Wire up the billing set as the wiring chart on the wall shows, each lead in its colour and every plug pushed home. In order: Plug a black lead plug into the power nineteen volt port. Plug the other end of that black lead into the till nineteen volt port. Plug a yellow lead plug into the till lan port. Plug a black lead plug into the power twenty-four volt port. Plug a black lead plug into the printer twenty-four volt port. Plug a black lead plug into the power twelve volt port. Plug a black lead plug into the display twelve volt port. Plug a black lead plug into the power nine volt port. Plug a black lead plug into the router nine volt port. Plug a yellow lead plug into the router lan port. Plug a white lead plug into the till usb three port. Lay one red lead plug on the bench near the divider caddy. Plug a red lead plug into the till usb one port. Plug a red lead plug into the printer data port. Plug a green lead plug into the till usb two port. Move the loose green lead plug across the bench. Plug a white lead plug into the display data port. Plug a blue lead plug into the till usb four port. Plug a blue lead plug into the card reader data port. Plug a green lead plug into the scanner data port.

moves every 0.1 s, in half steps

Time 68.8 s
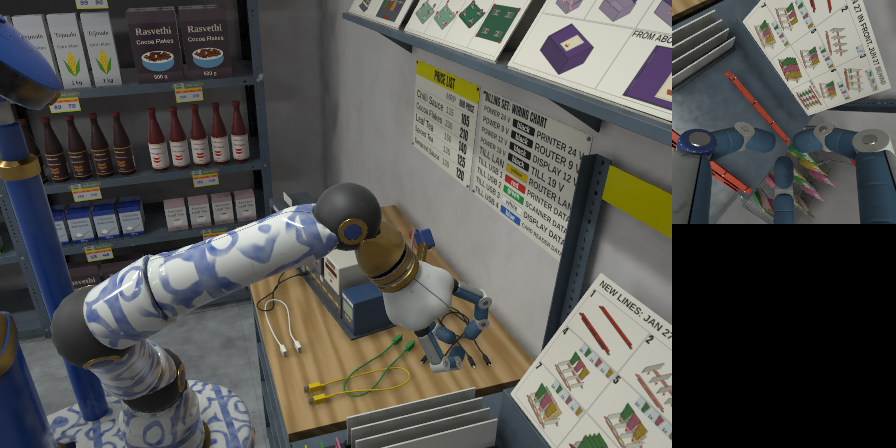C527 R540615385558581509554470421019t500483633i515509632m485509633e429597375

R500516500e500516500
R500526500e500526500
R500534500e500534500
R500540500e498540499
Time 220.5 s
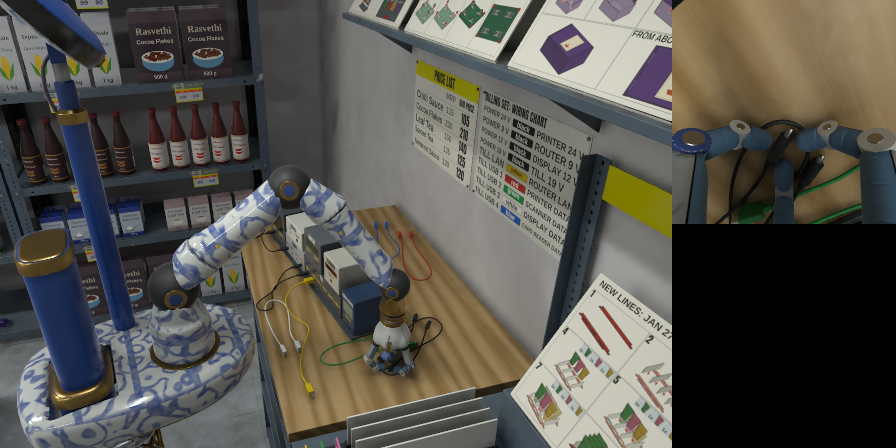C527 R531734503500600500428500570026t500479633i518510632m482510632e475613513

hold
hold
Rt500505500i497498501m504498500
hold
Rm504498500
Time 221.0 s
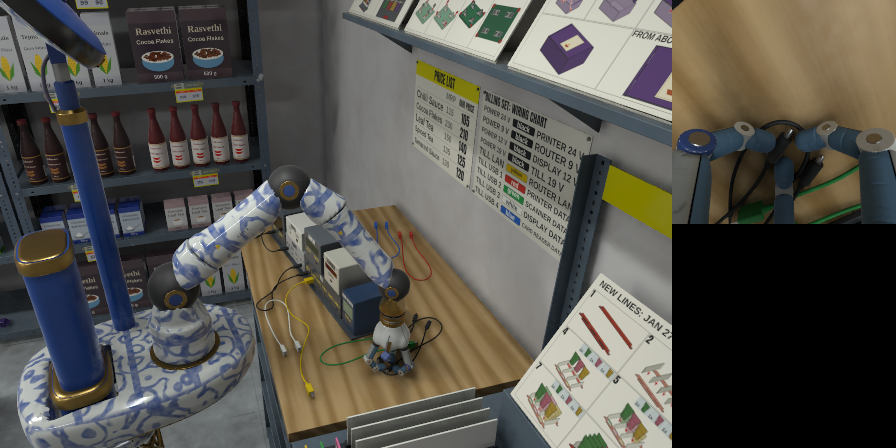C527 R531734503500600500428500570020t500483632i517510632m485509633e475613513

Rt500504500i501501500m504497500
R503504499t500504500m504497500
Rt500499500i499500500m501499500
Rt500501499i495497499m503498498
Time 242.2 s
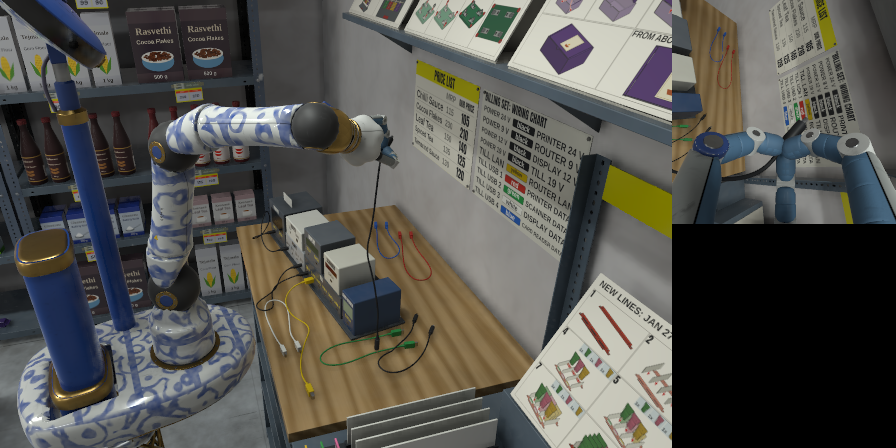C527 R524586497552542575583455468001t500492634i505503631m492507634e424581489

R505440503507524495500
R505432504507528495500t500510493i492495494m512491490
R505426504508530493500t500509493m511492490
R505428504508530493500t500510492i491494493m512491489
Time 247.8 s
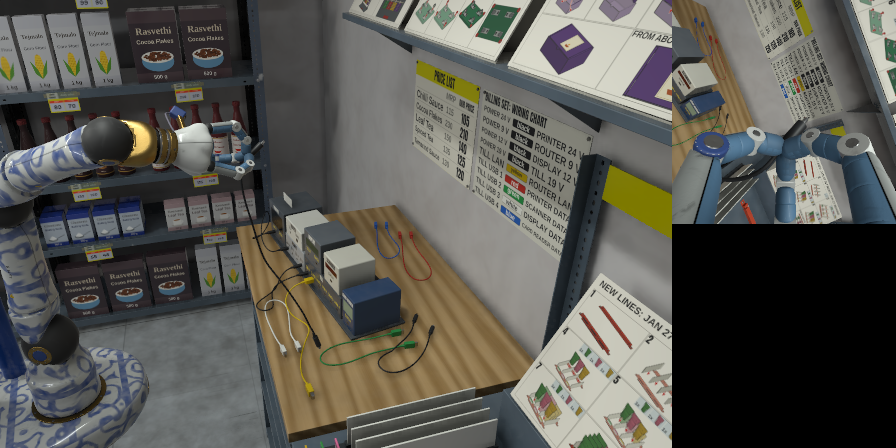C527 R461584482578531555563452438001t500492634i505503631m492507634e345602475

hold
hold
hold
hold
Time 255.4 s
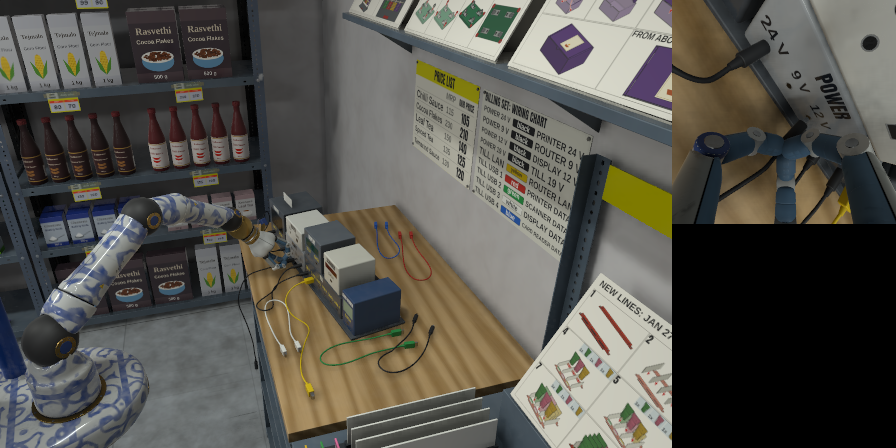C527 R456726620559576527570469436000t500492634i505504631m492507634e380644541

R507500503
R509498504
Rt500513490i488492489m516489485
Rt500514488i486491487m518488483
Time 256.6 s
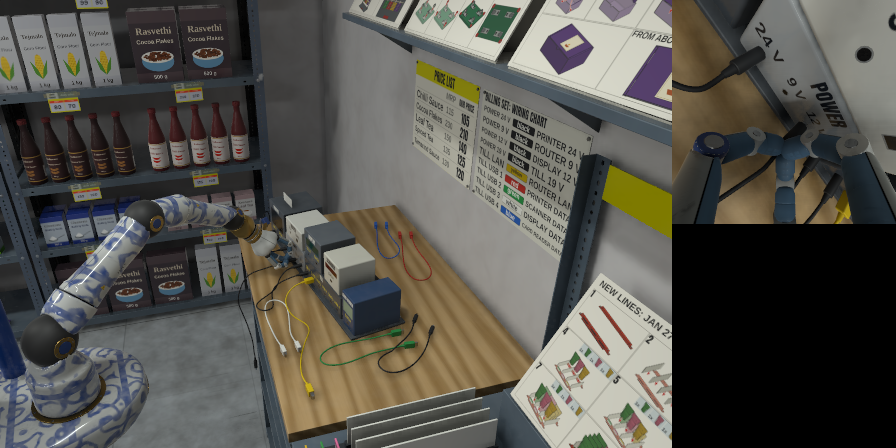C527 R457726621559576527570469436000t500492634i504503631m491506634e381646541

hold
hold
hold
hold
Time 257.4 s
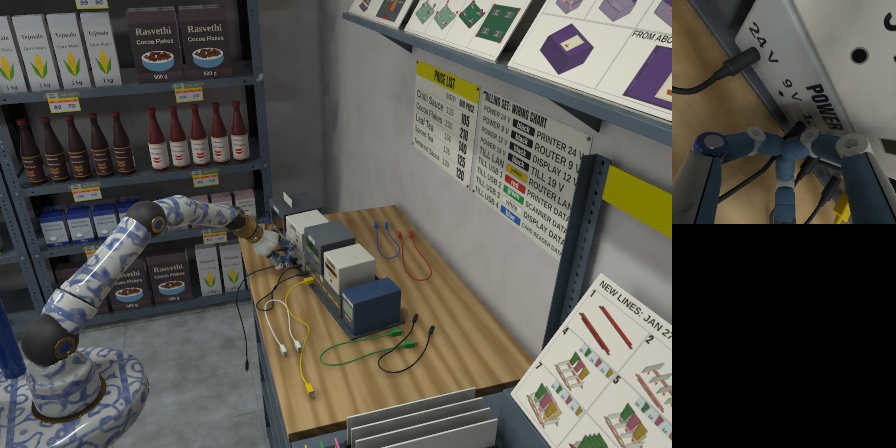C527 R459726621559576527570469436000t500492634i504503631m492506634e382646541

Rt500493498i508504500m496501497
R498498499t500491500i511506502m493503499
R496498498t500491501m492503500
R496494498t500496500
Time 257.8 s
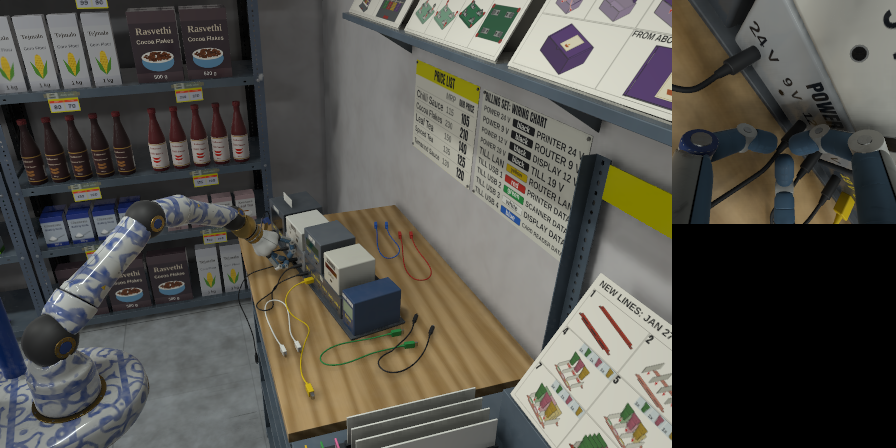C527 R458726621559576527570469436013t500484633i512507631m488508632e382646541

R496486498m498501500
R493476497496500503500
R489466495494500508500
R485458490495500511500
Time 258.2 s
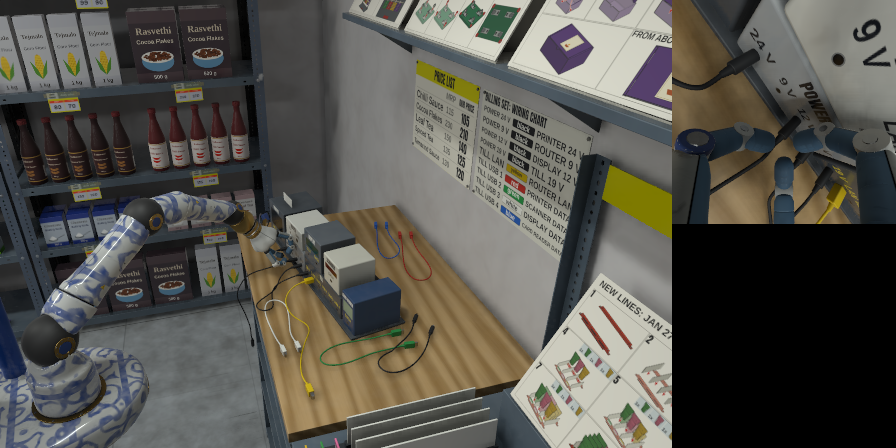C527 R457721621557578525571469436020t500482632i515509633m484509632e382643539

R479456488496500509500
R484470492
R494490499
hold
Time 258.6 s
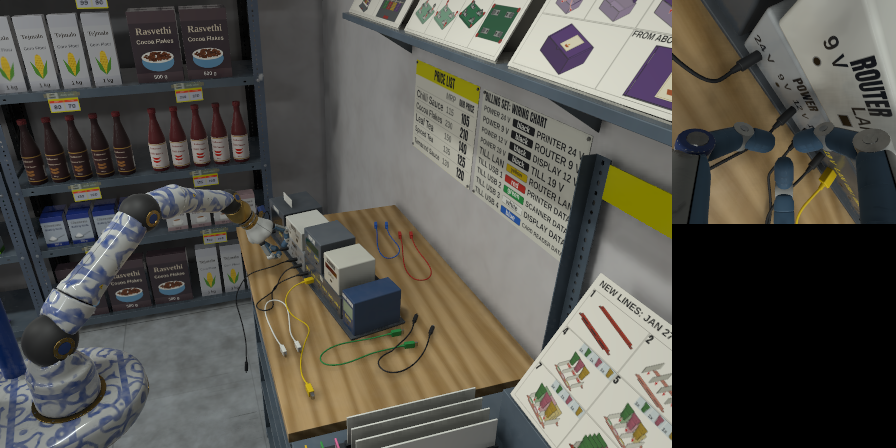C527 R454715619554581524572471437020t500482632i516509633m484509632e381639537

hold
hold
hold
R456500490494490495500t500496500i503502500m497502500e477470489
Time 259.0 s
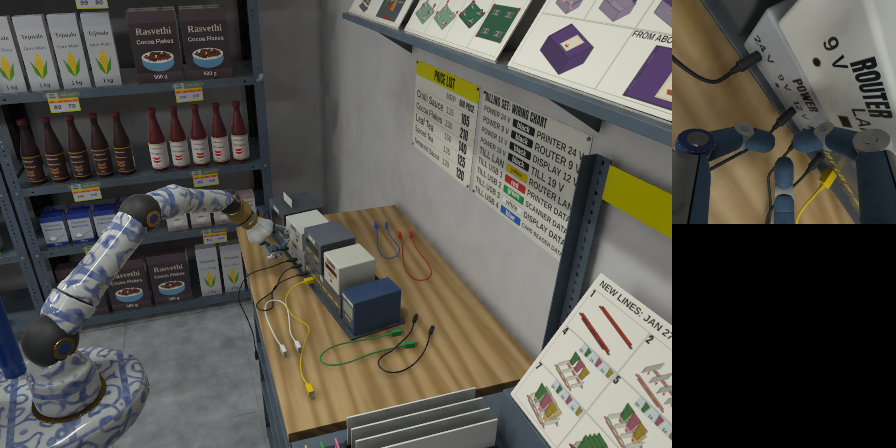C527 R454715619554581524572471437020t500482632i516509633m484509632e381640537

R411502481487478489500t500495500i504502500m496502500
R392500479486474487500
R395502478486476489500i502501500
R395502478484476488500
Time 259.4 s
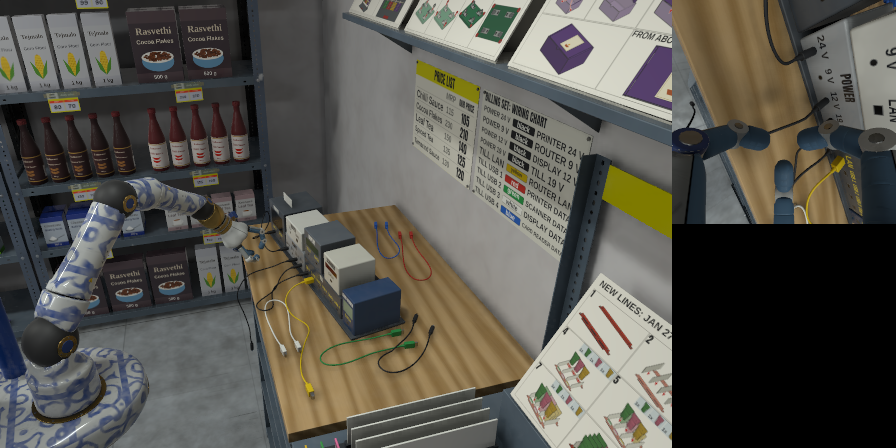C527 R432716615557578526579459454029t500477632i519511633m481511632e368627533

R395502478484476488500
R394508480482474487500
R399514480479470483500
R413526482474466481500e459492498
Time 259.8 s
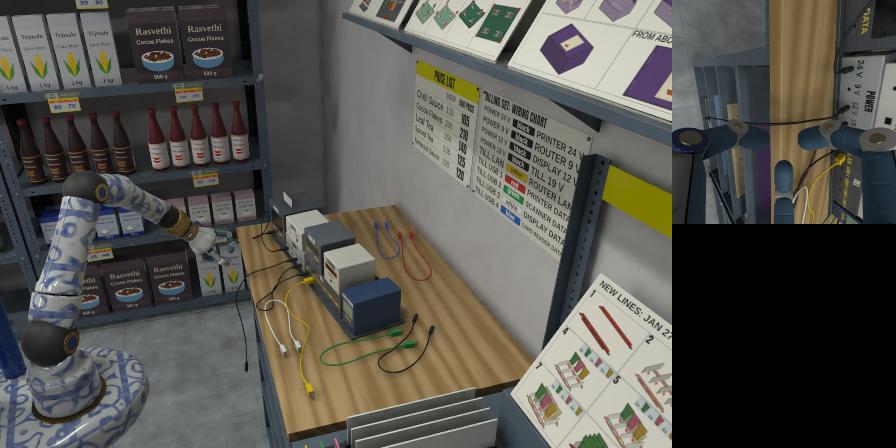C527 R410717610559575529580445477029t500477632i519511633m480511632e353621530

R435542486469462481500
R465554494468460480500
R483562498468460480500
R494564499468460480500
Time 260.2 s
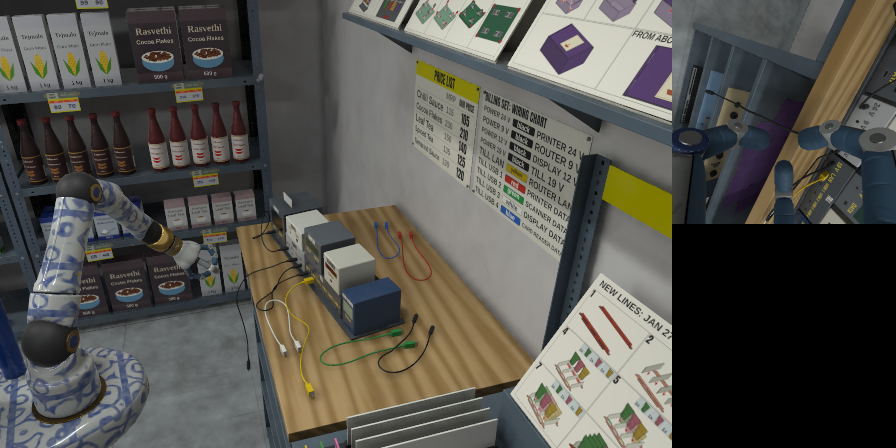C527 R400728609562572530572432515029t500477632i520511633m480511632e349624535

R498566499465460481500
R498566499465460481500
R498564499468460480500
R498564499468460480500
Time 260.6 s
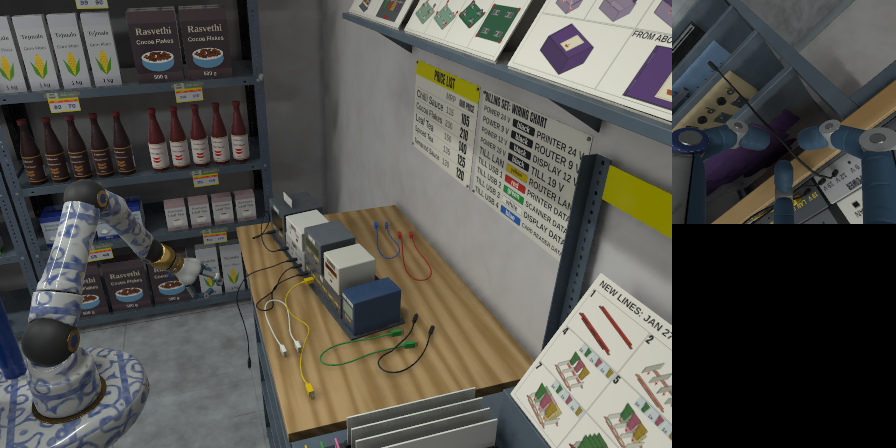C527 R400743608564571530550432553029t500477632i520511633m480511632e347633543

R496564498466460479500
R498566499466460479500
R499564502465462481500
R501564503465462481500
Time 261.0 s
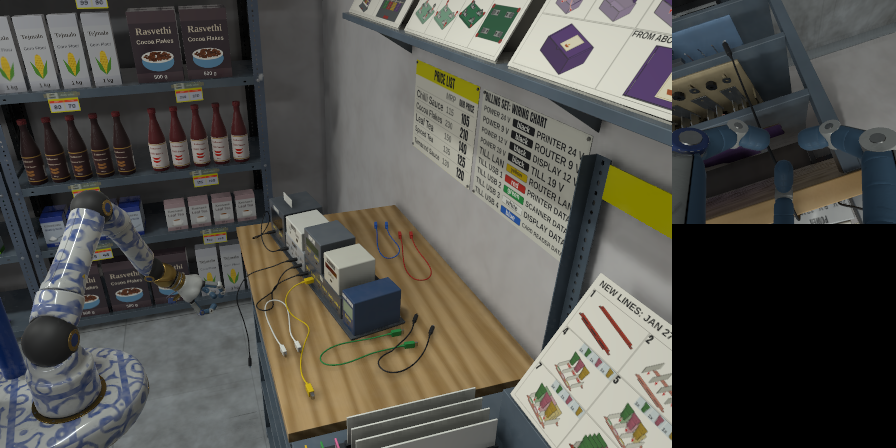C527 R400756608565569531524442578029t500477632i520511633m480511632e345643551

R504564502465462481500
R505562503465462481500
R507564503464462483500
R507564503464462483500
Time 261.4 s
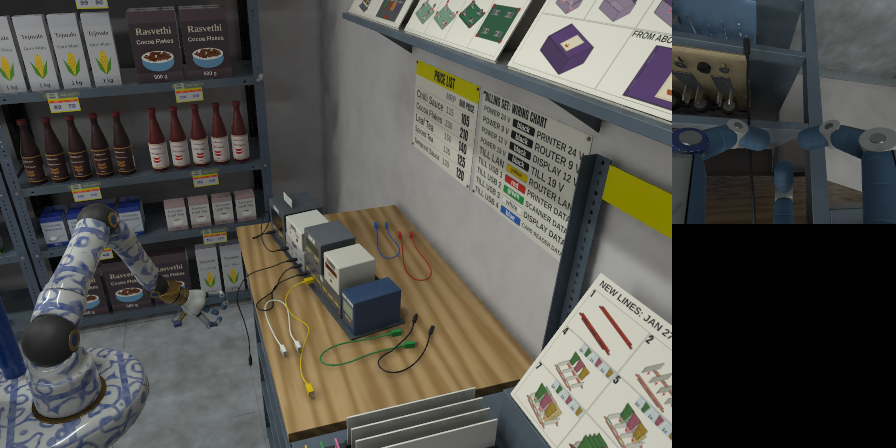C527 R401770609566568532491465593029t500477632i520511633m480511632e344656557

R507564503464462483500
R506564505462462482500
R506564505462462482500e486564515
R509562504464462483500e485564513
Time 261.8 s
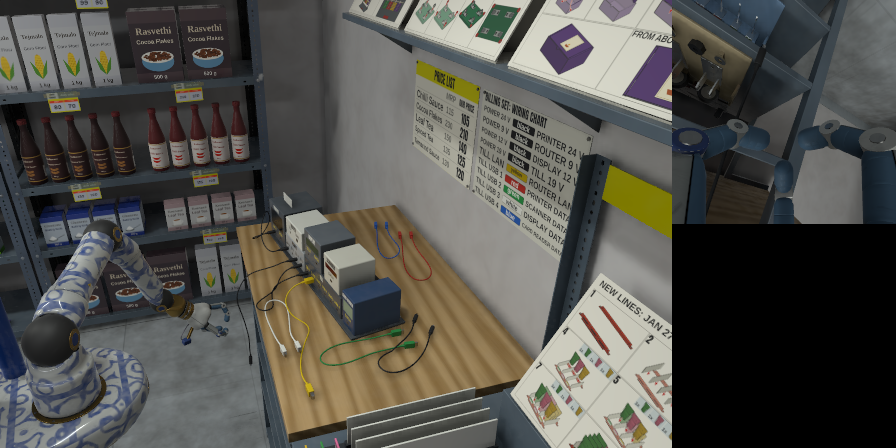C527 R403787610566568531457500590029t500477632i520511633m480511632e342670561

R507562503466462483500
R507560503466464483500
R505554503469468485500
R504542502475474488500
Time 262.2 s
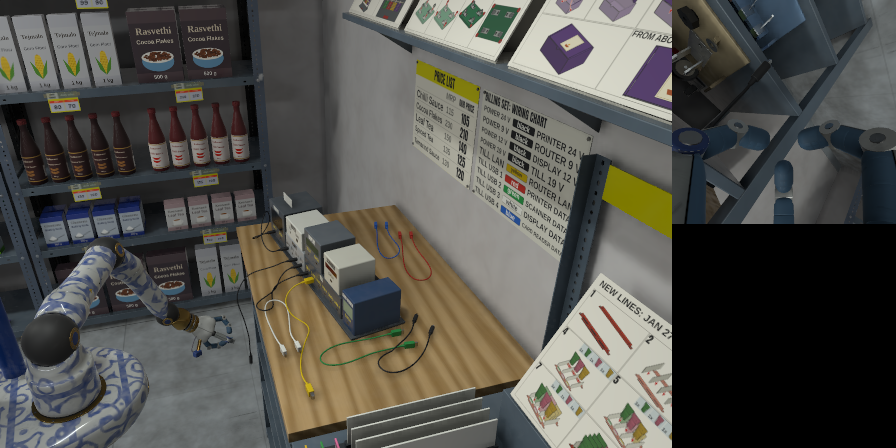C527 R404800610566568531437528572029t500477632i520511633m480511632e341684563

R504530502482482491500
R502516501491490496500
hold
hold
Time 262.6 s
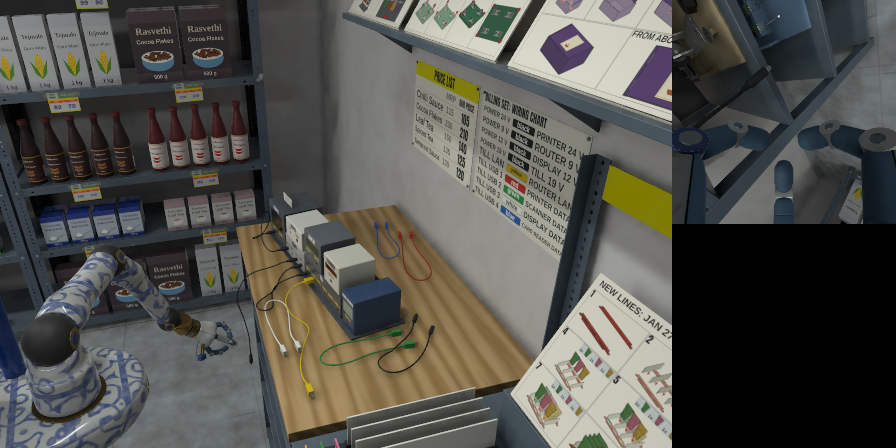C527 R405804611566568532432537563029t500477632i520511633m480511632e340688563

hold
hold
hold
hold
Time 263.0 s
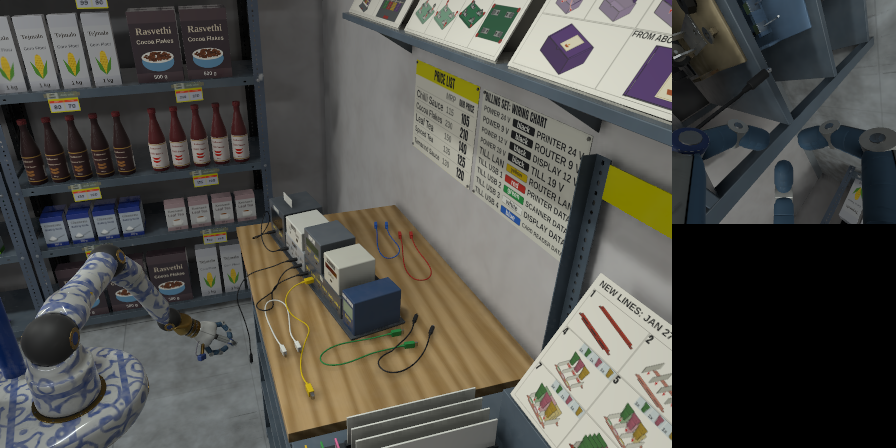C527 R405804611566568532432536563029t500477632i520511633m480511632e340688563

hold
hold
hold
hold
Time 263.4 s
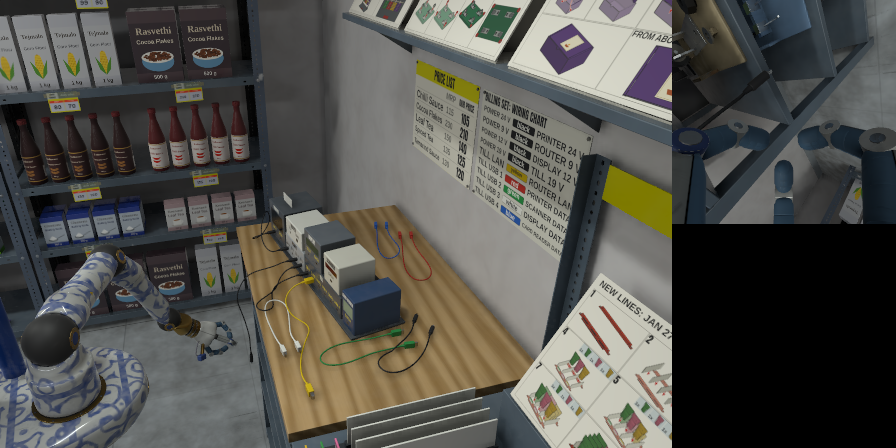C527 R405804611566568532432536564029t500477632i520511633m480511632e340688563

hold
hold
hold
hold
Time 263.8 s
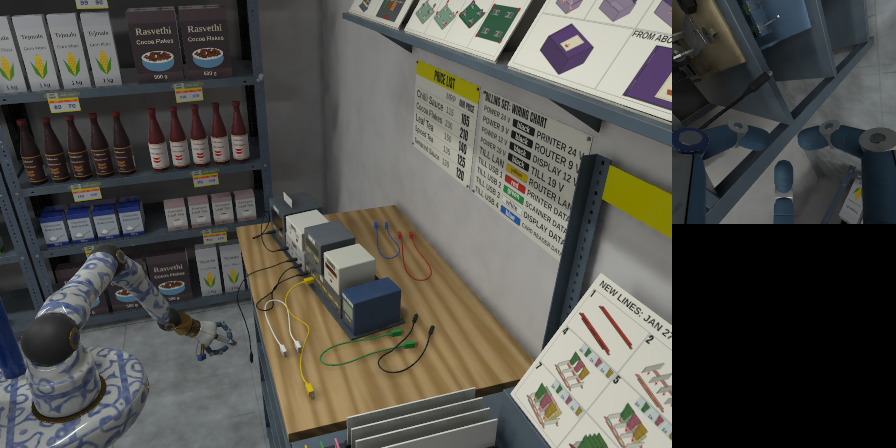C527 R405804611566568532432536564029t500477632i520511633m480511632e340688563

hold
hold
hold
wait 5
R522514491500506500500
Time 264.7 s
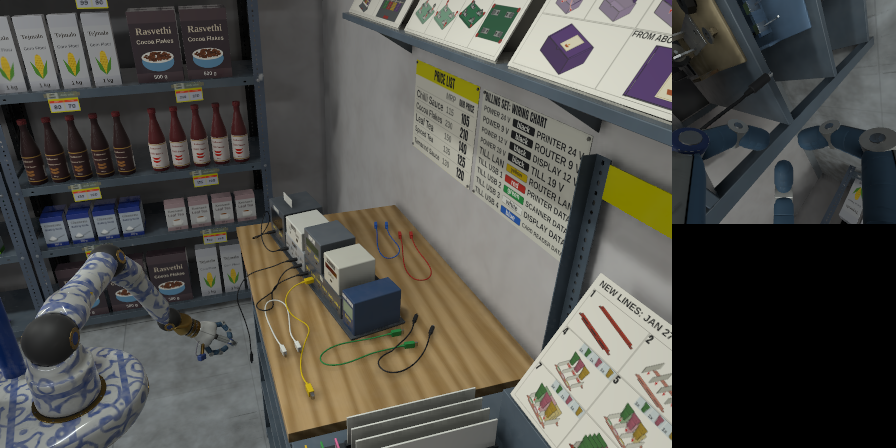C527 R405804611566568532432536564029t500477632i520511633m480511632e340688563

R542528483501510498500
R544530483501512498500
R537524487501510498500
R531518491501506498500
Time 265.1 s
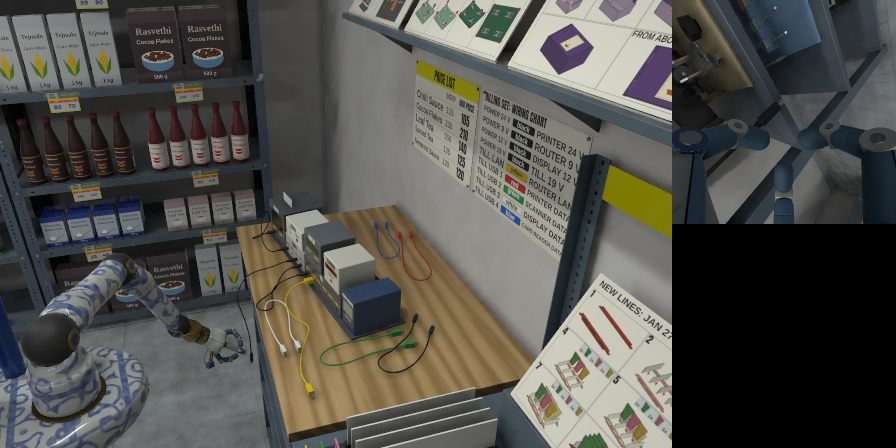C527 R415811607569567526438537569029t500477632i520511633m480511632e346695562

R523512493501504498500
R512506495500504500500
hold
hold
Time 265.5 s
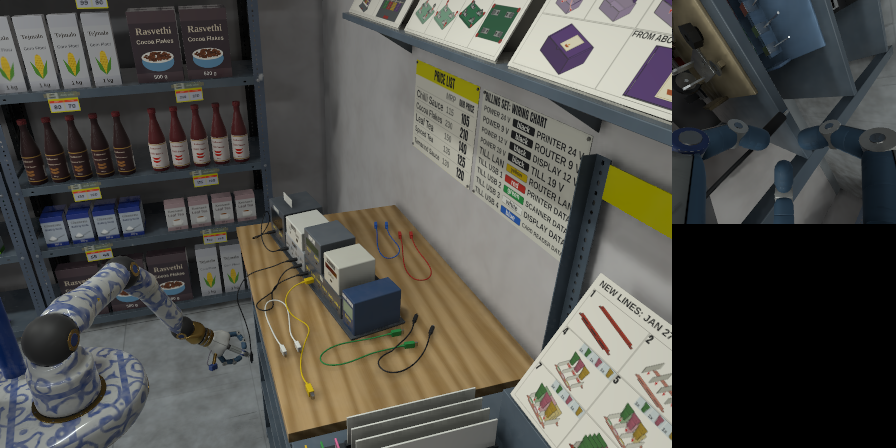C527 R417812606570567525440537571029t500477632i520511633m480511632e349697562

hold
R508500493
R517498488
R522500491
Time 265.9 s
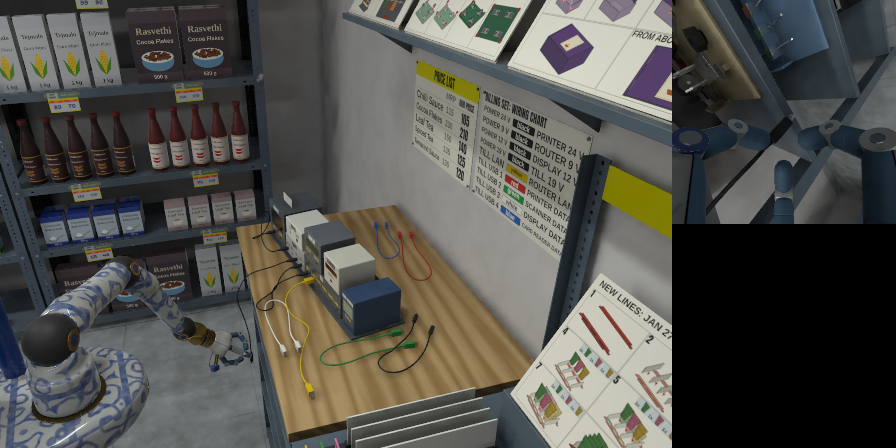C527 R419812605570567525440537571029t500477632i520511633m480511632e349697562

R521500497
R513500500
R504500500
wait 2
R502498501t500504500i498499500m502499500
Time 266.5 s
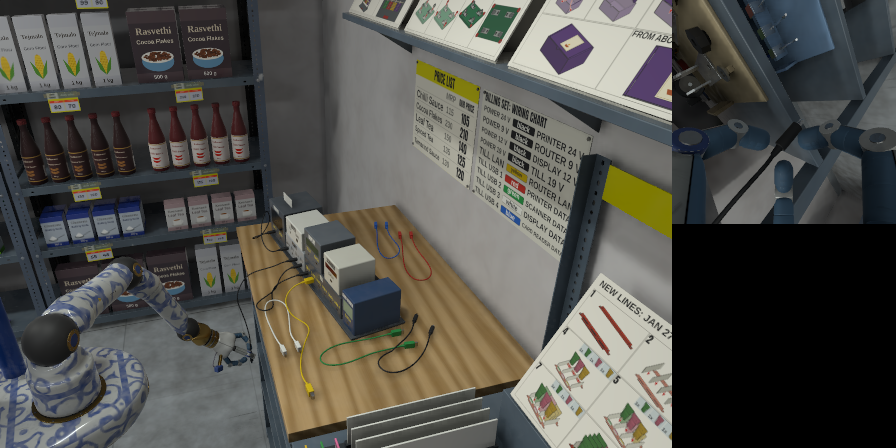C527 R422812604570567525440537571029t500477632i520511633m480511632e351698561

Rt500506500i496498500m504498500
R502496501i496498500m504498500
R502496501t500504500i496497500m504498500
R504496502t500503500i496497500m504498500
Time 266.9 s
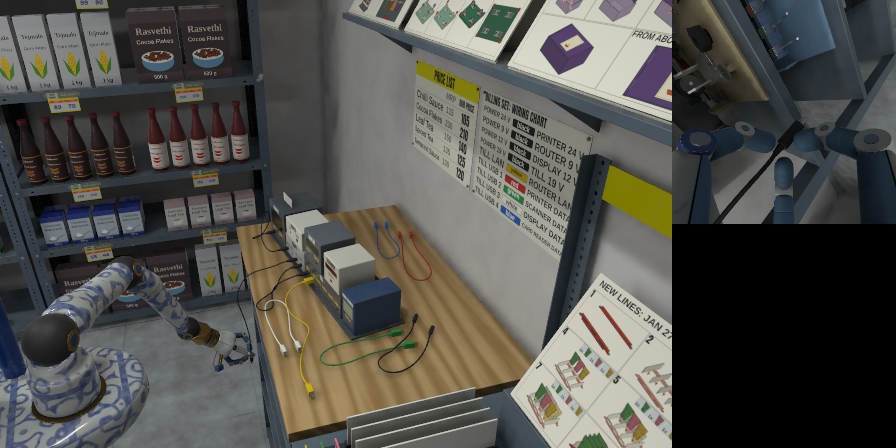C527 R422811605570567525440537571019t500483632i516509633m484509632e351698561

Rt500503500i496497500m504498500
R502498501t500504500i495498500m504497500
R502496501t500504500i495498500m504497500
Rt500504500i495498500m504497500
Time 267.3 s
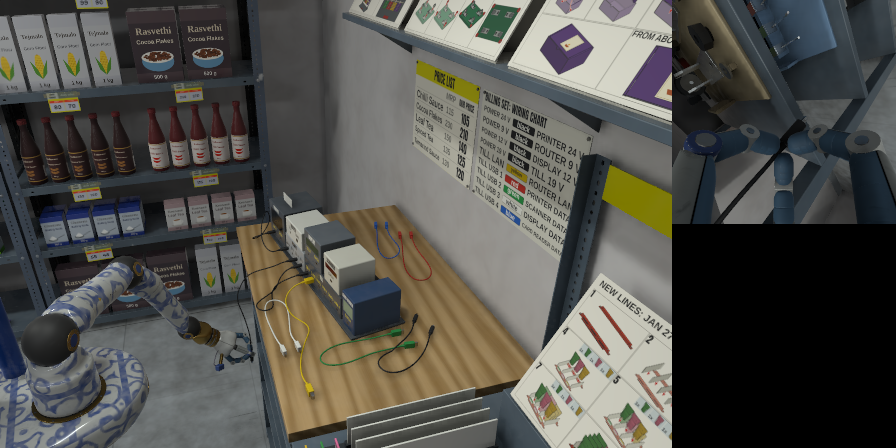C527 R423811605570567525440537571010t500487632i511506633m488507633e351697561

Rt500504500i495497500m505498500
Rt500504500i495497500m505498500
Rt500499500i495497500m500500499
Rt500502499i498499499m502498498
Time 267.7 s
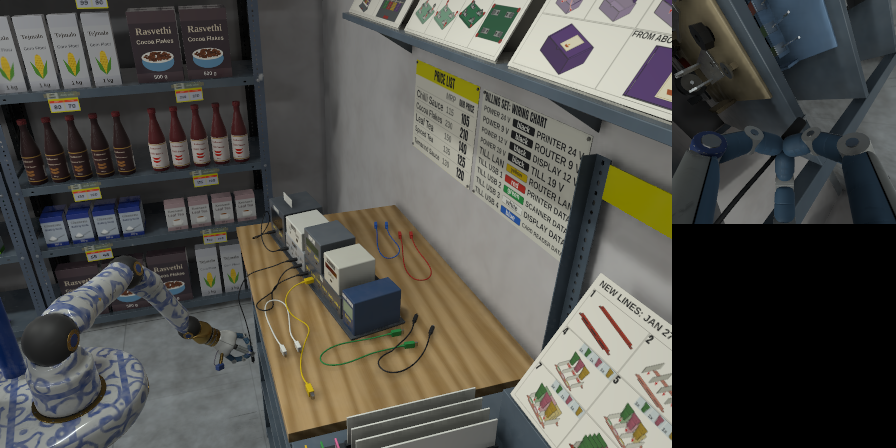C527 R423811605570567525440537571002t500490634i506504634m492505634e351697561

Rt500505497i496497496m506496496
Rt500507496i494496494m509495494
hold
hold
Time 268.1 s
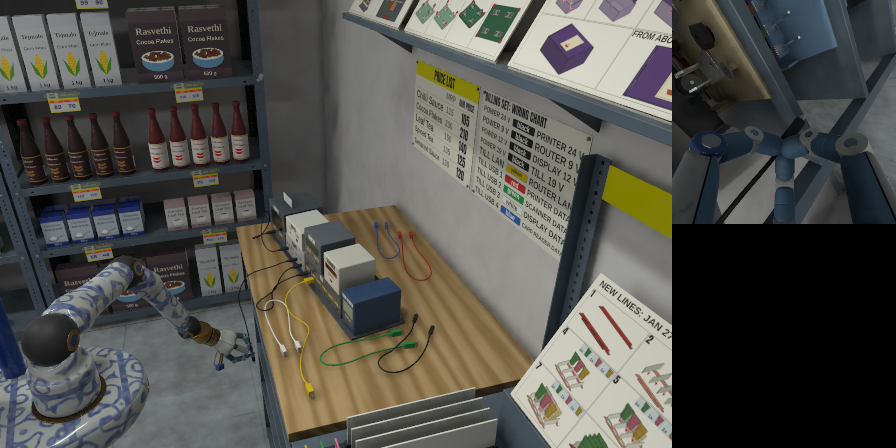C527 R423811605570567525440537571001t500490633i505502632m492506634e351697561

R493490497t500509494i491495493m511493491
R484480492t500510493i489494491m513492489
R477468487504502502500m513491489
R477458484509508504500t500511492
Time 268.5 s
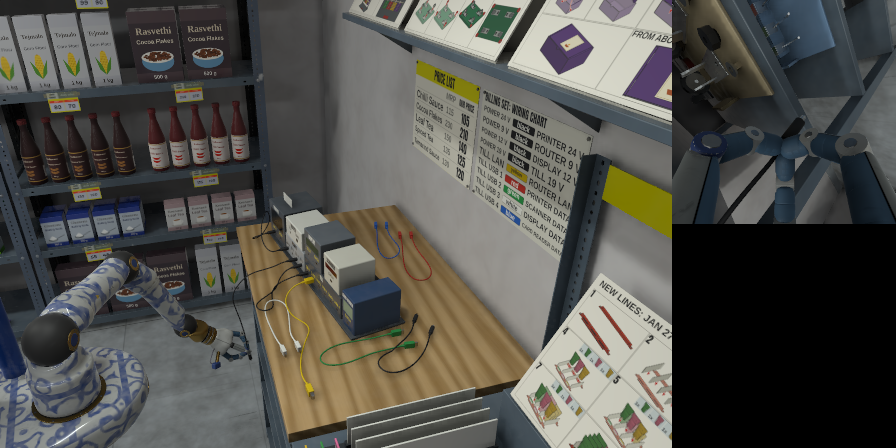C527 R420807603570567525440536571000t500491633i505503632m492506634e348692562

R479446483519516507500i489493490m514491488
R486438484526524510500
R492434485531532513500
R494430484535536515500
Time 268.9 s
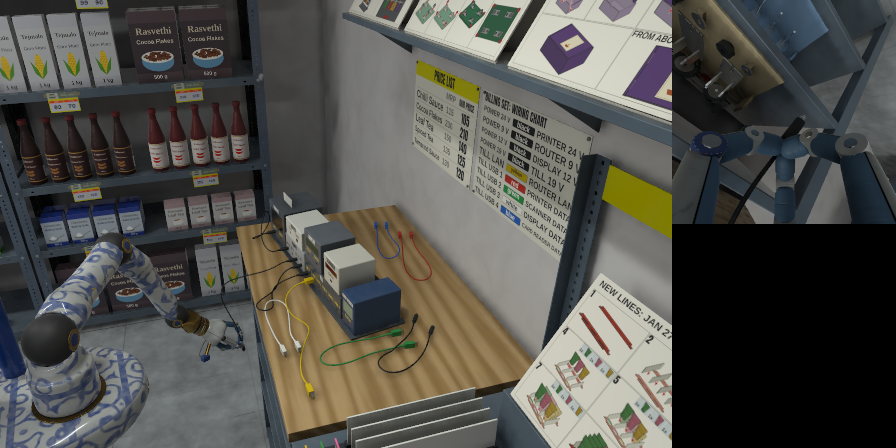C527 R416794600569568526451517586000t500491633i505503632m492506634e347677562

R494426484539536517500
R494426484538536518500
R494426484538536518500e517422475
R494426484539538517500
